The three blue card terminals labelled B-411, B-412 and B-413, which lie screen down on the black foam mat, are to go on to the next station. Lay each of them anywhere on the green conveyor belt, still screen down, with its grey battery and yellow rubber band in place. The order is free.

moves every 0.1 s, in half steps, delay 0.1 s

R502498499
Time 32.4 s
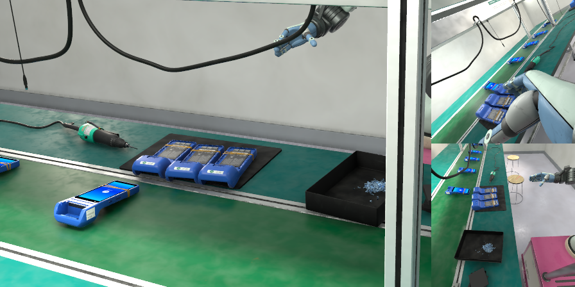C522 R545623729490524404401501510081t513490603i518589604m503590605r489590602l476588586e655548761

hold
Ri501500500r500491501l500498501
Rm501500500r500464495l502480506
Ri502500500m502500500r502446473l505455497
Rr502455456l506448474
Rl504466460
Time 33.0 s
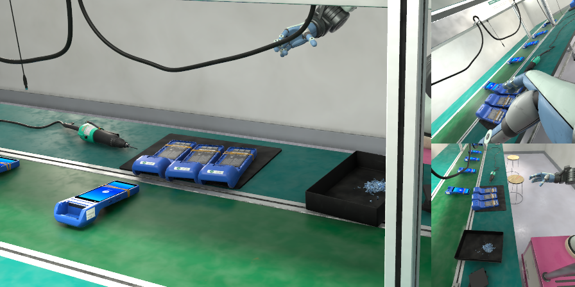C522 R545623729490524404401501510081t513490603i519589604m505590605r490544589l479555590e655548761

Rr501496480l502488467
Rl500499487
Rr500501496l500500496
R499500498r500501496l500501498
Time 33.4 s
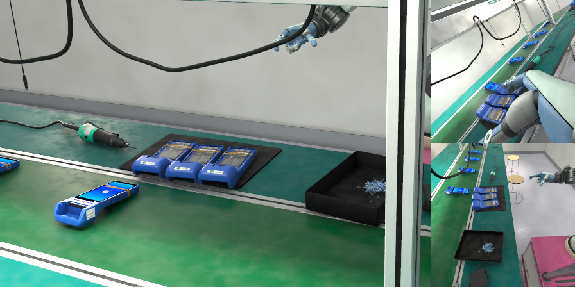C522 R545623729490524404401501510081t513489603i520589604m505590605r492533559l482532552e655548761

R490506492503500498500l500501498
R478514484508500495500r500500499
R464524473515498493500
R451536460520498490500
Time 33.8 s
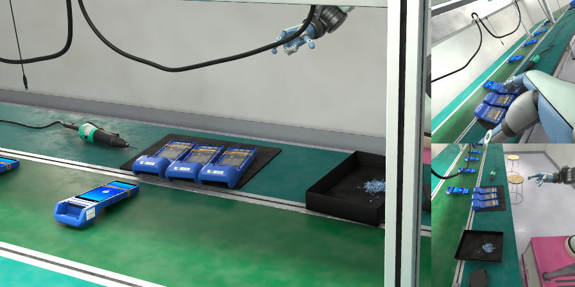C522 R542625727491529405401503510081t513489603i520589604m505590605r492534556l482533550e651548761

R438546447526500488500
R430550438530500488500
R426554429531500489500
R421558418532500491500
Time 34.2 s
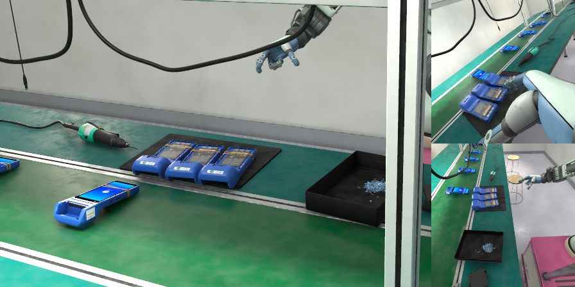C522 R528637715495548412401510511081t513489603i520589604m505590605r492534556l482533550e635550760

R422556408533502493500e405524492
R425552401534504497500e404528491
R426548395533506500500e403534482
R435540392530506502500e407538474
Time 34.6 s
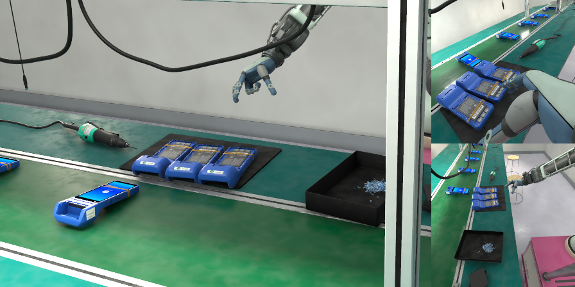C522 R511650695496568427402510515081t513489603i520589604m505590605r492534556l482533550e614556757

R441532390525508503500e411544472
R450524396522510505500e417546467
R457518404519512507500e425546465
R465512413516512506500e435544466
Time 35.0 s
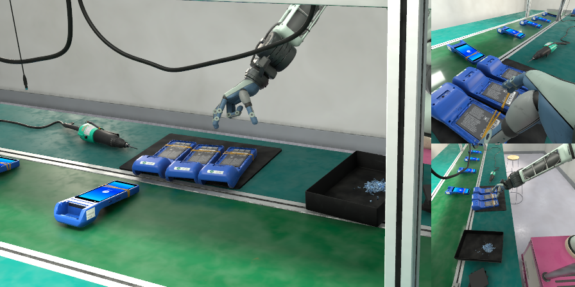C522 R498658672490580441403505522081t513489603i520589604m505590605r492534556l482533550e595566751

R474508422513512506500e443544467
R481504436510512505500e454538473
R488502448508510505500e462534477
R492502465504508502500e472526482
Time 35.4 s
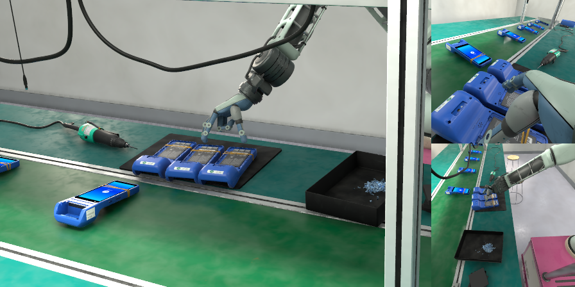C522 R492660656482585450405499531081t513489603i520589604m505590605r492534556l482533550e584574745

R495500477501506502500e482516487
R500498488
hold
hold
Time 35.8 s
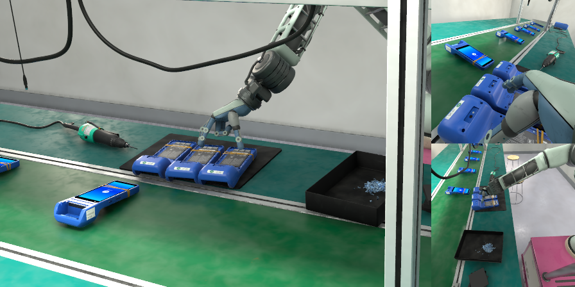C522 R491660652480585452406497534081t513489603i520589604m505590605r492534556l482533550e582577743

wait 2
R503496501
R503494501
hold
R503496501
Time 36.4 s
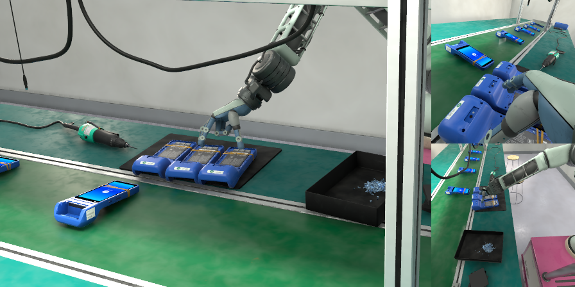C522 R492660652480585452406497534081t513489603i520589604m505590605r492534556l482533550e582576743

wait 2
R516506499501502502500
R528516499501504502500
R523526499500504500500
R513536499
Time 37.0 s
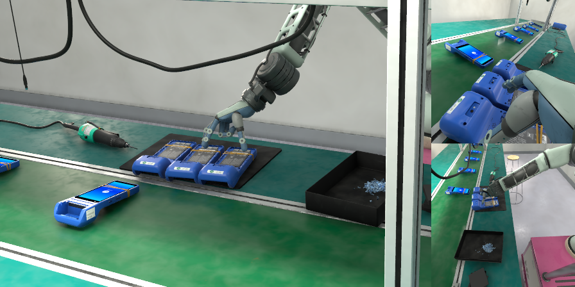C522 R495663652479585452407497536081t513489603i520589604m505590605r492534556l482533550e583576742

R506544498
R503544501
R503532501
R504520500
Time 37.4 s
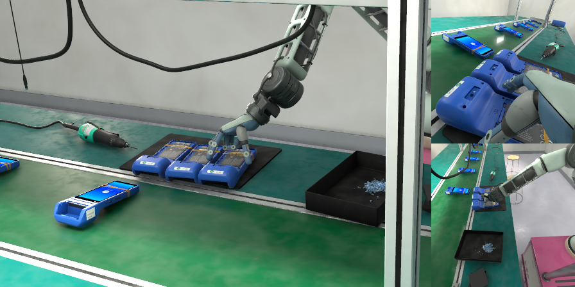C522 R496672652479585452407497536081t513489603i520589604m505590605r492534556l482533550e580579739

R506510498
R511504498
R516498495
R519496493
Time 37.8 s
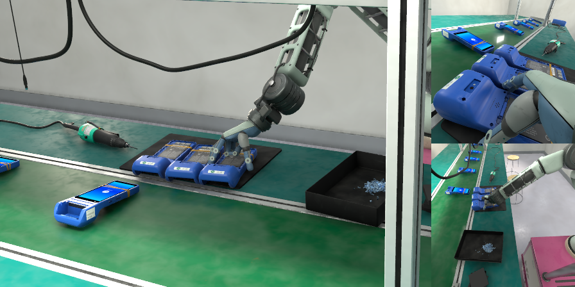C522 R497674652479585452407497536081t513489603i520589604m506592605r492534556l482533550e581579739

R519498493m499497501
R517496494500498500500m499496501
R508488497500492500500m499495501
R498480501500486500500
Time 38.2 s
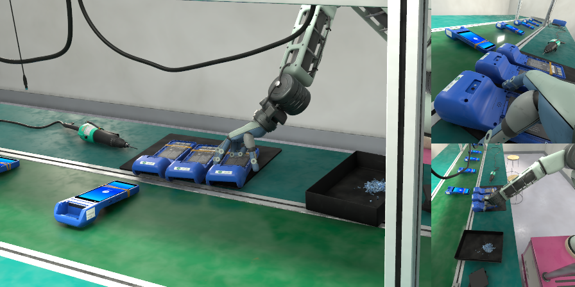C522 R500674650479585452406497535081t513489603i520589604m505592605r492534556l482533550e582578739

R486480497500476500500m500496500
R480484491500472500500m500499500
R482490495500480500500m501501500
Rm501502500
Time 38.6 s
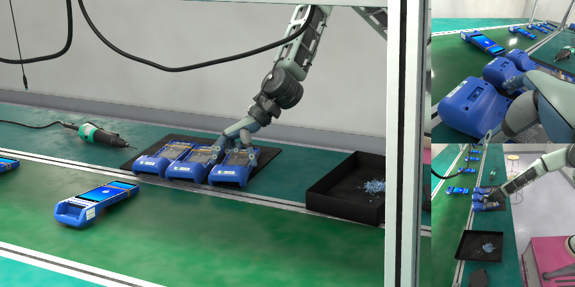C522 R497671649488586450402497519081t513489603i520589604m505588605r492534556l482533550e580578742

hold
R503498501m500501500
hold
R506502501500496500500
R508510502500494500500
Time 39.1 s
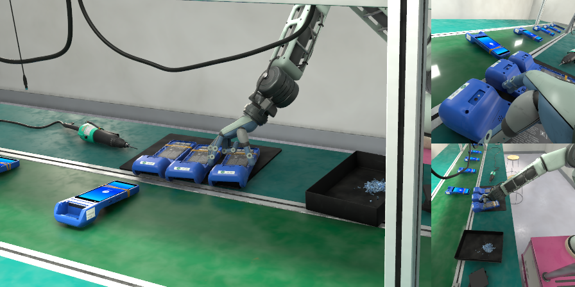C522 R497671649489586450401497517081t513489603i520589604m506590605r492534556l482533550e580578743

R507518503500496500500
R506524501
R503524501
R502516499
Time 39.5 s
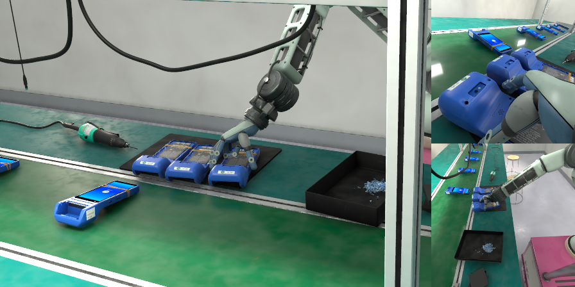C522 R498676649490586449401497514081t513489603i520589604m505590605r492534556l482533550e578580743

R503506501
hold
Rm498500500
hold
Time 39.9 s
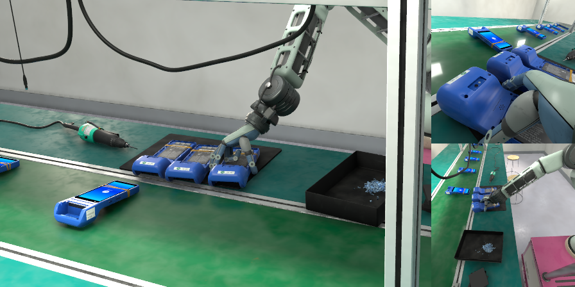C522 R498677649489586449401496514081t513489603i520589604m507590605r492534556l482533550e578580743

Rt500504501i500497501m498496500
Rt500507502i500494502m498495501r500500499l501500499
Rt500518504i500489503m498490502r500500498l501500498
Rt500501500i500499500m498495501r500501500l501500500
R502502499t500501500i500501500m498493501r500500501l500500501
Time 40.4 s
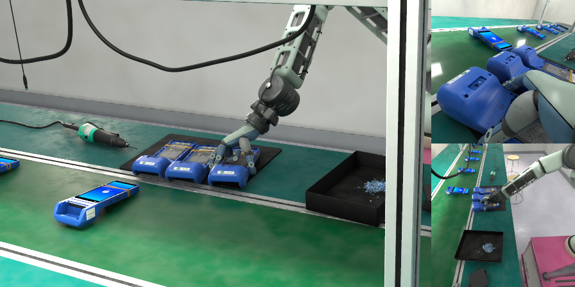C522 R498677649489586449401496514081t513494605i520586605m507589605r492534554l482533549e578580743

Rt499511502i500496501r500500501l500500501
Rt500528504i499488503m498488502r500500498l500500498
Rt500540502i499481504m498480501
Rt500540500i499478503m499479500
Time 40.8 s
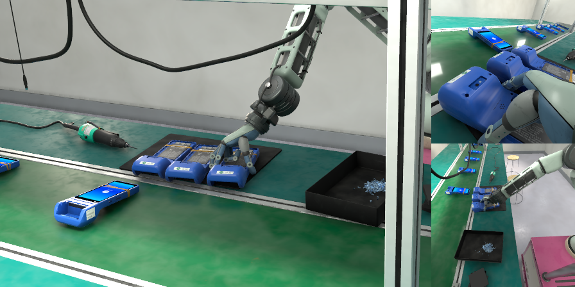C522 R498677649489586449401496514080t514495604i520588605m506587605r492534554l482533549e578580743

Rt499538499i499475503m499480499r500500498l501500498
Rt499537498i498474503m499479499r500500498
Rr500500498l501500498
Rr500500498l500500498
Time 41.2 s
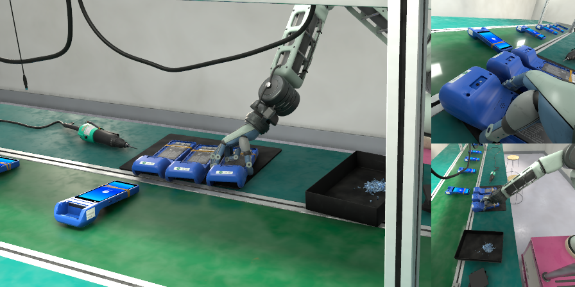C522 R498677649489586449401496515074t514499606i520587605m507585605r492534551l483533546e578580743

hold
R503502501r500500498l500500498
hold
Rt499536498i498474503r500500498l500501499
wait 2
R504482500
R506462498r500501499l500501499
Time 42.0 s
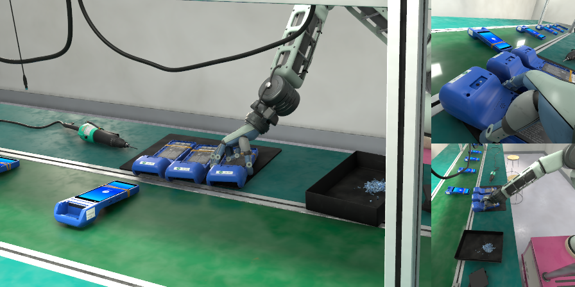C522 R498677649489586450401496515074t513500606i520587605m506585605r492534549l482534544e578580743

R506448498
R504446500
R504462500
Rt503536498i499474503r499501499
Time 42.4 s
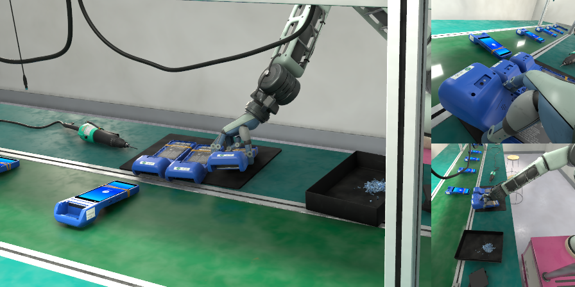C522 R498667649490586449401497514074t511500606i519587605m506585606r492534548l482535543e583576744

hold
hold
Rt504536498r500501500
hold
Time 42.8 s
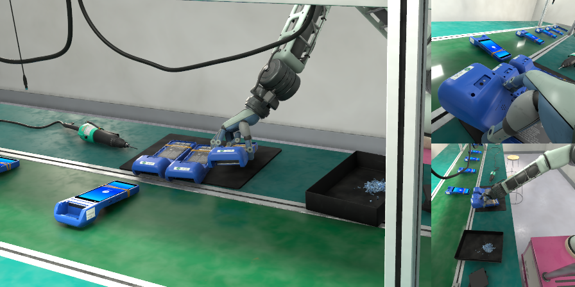C522 R499667649490586449401497514074t511499606i520586605m506584606r491535547l482535543e583576744

hold
hold
hold
R501490480500502500500
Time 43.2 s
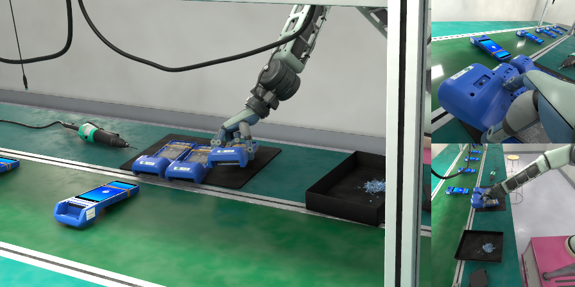C522 R499667649490586449401497514074t511499605i520586605m506584606r492536547l482535543e583576744

R498486456500504500500t504536499i498474503
R496482431500506500500
R494480416501508502500
R497480402501510502500e477540439
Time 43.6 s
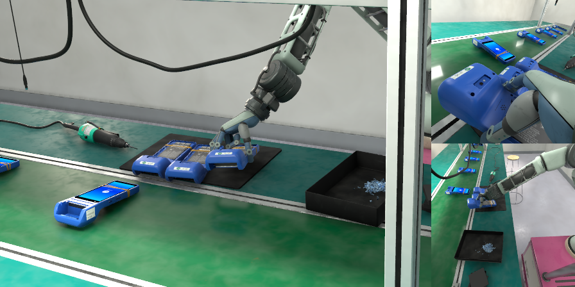C522 R498664638489585449402497518074t512498605i519585606m505583606r492536547l482535543e580581735

R501486402500510500500m500483499
R506490401500508500500
R508492398500508500500
R508496398501508502500
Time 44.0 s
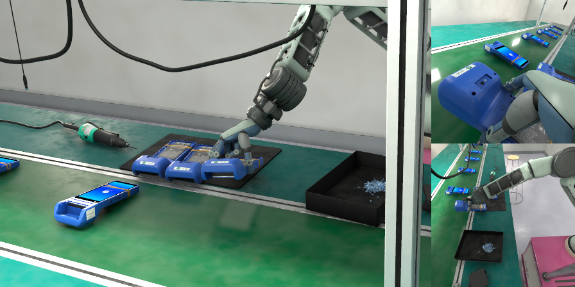C522 R498662616485586451403498524074t513498605i519585606m505583606r492536547l482535543e576590720

R508498398501508502500
R508496398500508500500
R508496398498508501500e504574410
R509496399499508503500e511582405
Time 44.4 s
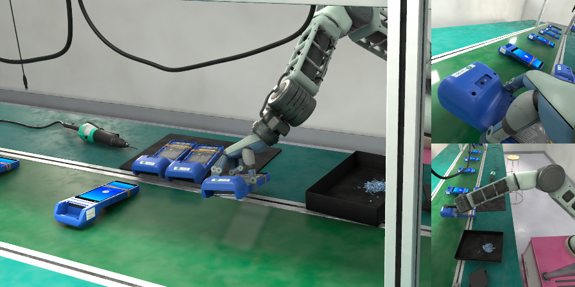C522 R499663594483586452405498530074t513498605i519585606m505583606r492536547l482535543e577604701

R512498397501508502500
R525504406500508500500
R543510411498508501500
R561516425499506503500
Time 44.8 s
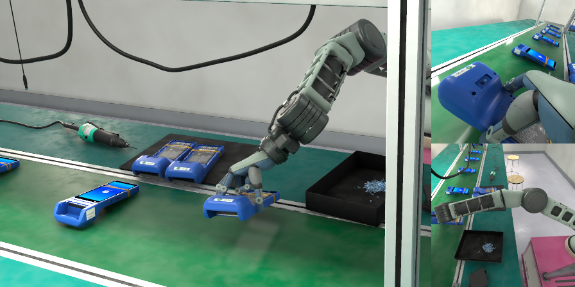C522 R503664572480586453407498536074t513498605i519585606m505583606r492536547l482535543e584623679

R570520443499504503500
R566524458
R553530471500502500500
R527532487
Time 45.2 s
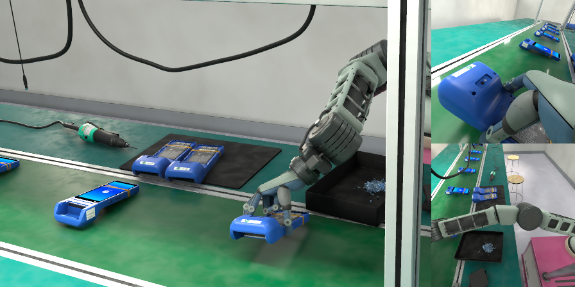C522 R517670560478585453408497538074t513498605i519585606m505583606r492536547l482535543e592628671

R511532495
R501524502
R502520503
R502510503t501536499i498477502m502482499
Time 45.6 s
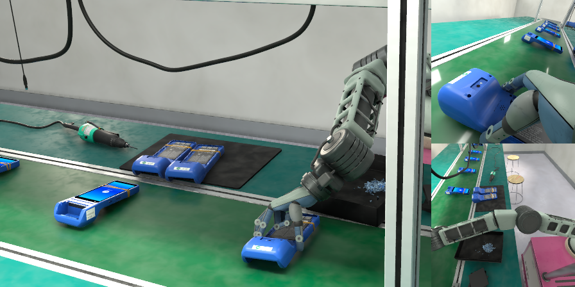C522 R519677559477586453408497539072t513498606i520583606m505583606r492536547l482535543e592629670

hold
hold
R501496502500500500500
hold
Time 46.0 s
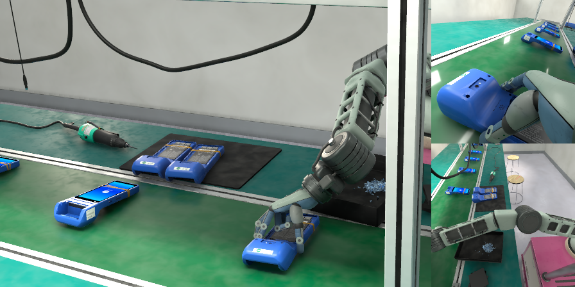C522 R519677559476585454408496539073t513498606i521583606m506583606r492536547l482535543e592629670

hold
hold
R503496501500500500500
hold
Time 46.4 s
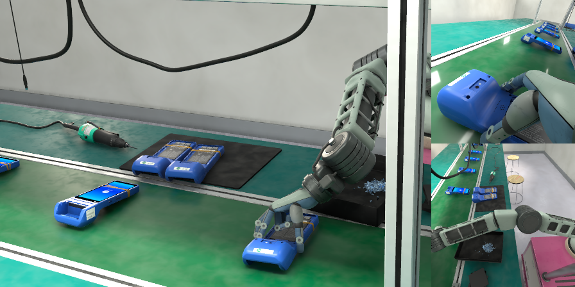C522 R519677559476585454408495539072t512498606i521583606m506583606r492536547l482535543e592629670

hold
R501496502
R501496502500500500500t504536499i496477502
hold
R503496501
hold
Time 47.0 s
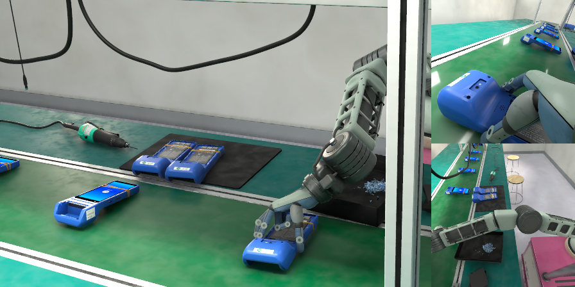C522 R519677559475585454408495539072t512499606i520582606m506584606r492536547l482535543e592629670

R503498501t503529500i497482502m500485499
Rt501511501i499494501m500494500
Rt500499500i500501500m500501500
Rt500499500i500501500m500501500
hold
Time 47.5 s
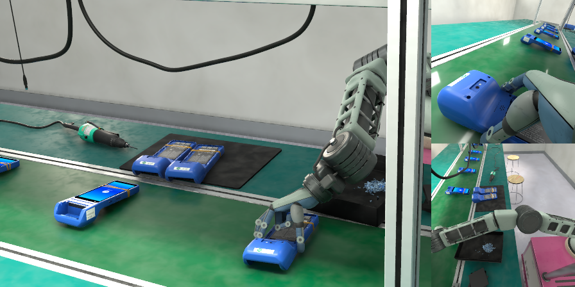C522 R519677559475585454408495539076t511496605i520584606m506585606r492536547l482535543e592629670

R501498502
hold
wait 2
R506486510500500496500t500501500m501502500
R512474523i499500500
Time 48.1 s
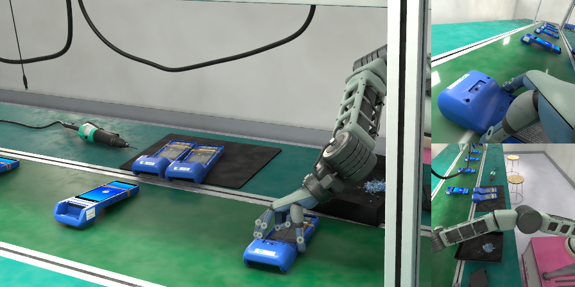C522 R519677560476585454408495539077t512496605i520584606m506586606r492536547l482535543e592627671

R524462544
R534456564t500497499i500501499m500501500r500499501l500500501
R525454584t500495499i501503499m499501500r500499504l501498502
R509464592t501495499i501504499m499502500r500499503l500498504
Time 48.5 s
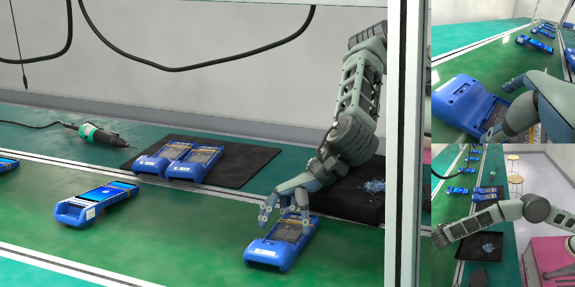C522 R524669570477585453408497539078t512495605i519583606m507587606r492535548l482535543e590607684

R482476595499498498500t501496499i501506498m499502499r500499506l500499503e481430581
R462488593l500500502e473450577
R450496589502498499500i500503499r500499504l500500501
R449494587t500499500r500500502l500500501
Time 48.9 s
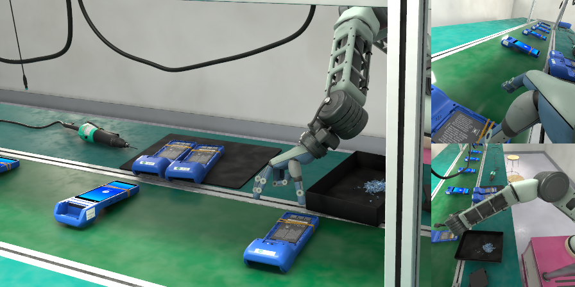C522 R519665591478585453408497538081t513491604i520586605m506589605r492534554l482533547e586594700

R447494591500498500500l500500501
R447494591500496500500l500500501
R446494589l501500501
R449496587500498500500l501500501e484480560
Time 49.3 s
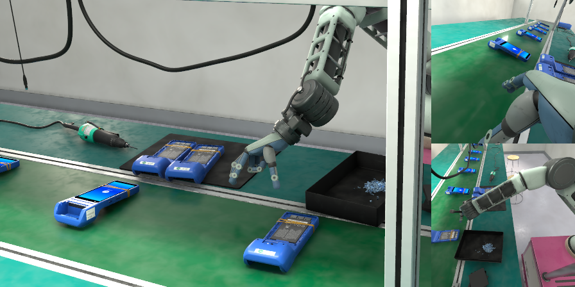C522 R506665610479586453407497536081t513490603i520589604m506590605r492534555l482533548e583587714

R450496589l500500501e483482563
R447494591500498500500l500500502
R447494588500496500500
R447496591
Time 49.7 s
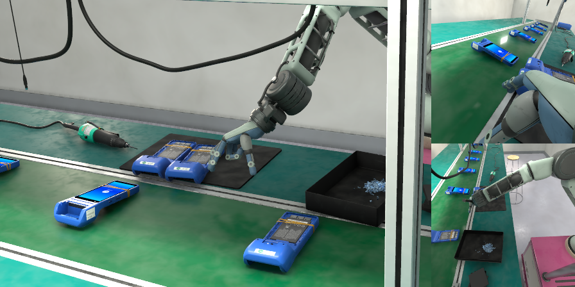C522 R494664629480585452406497535081t513490603i520589604m506590605r492534555l482533550e580583727

R448494590500498500500
R449494587
R450496585498498501500
R454496577
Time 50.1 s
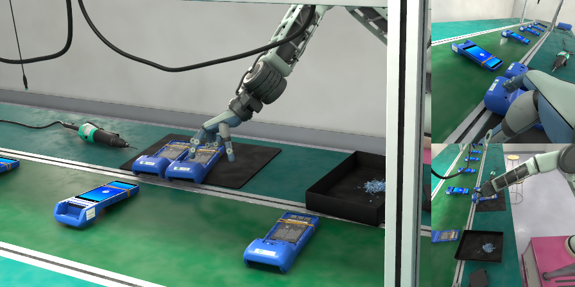C522 R482664648480586452406497533081t513490603i520589604m506590605r492534555l482533550e578582738

R465494560500498500500
R477496541e489504531
R490496521
hold
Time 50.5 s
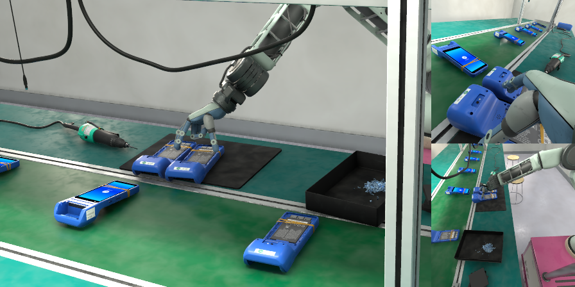C522 R475664660481585451405497532081t513490603i520589604m506590605r492534555l482533550e576582744

hold
hold
R502510499500502500500
R502524499500504500500
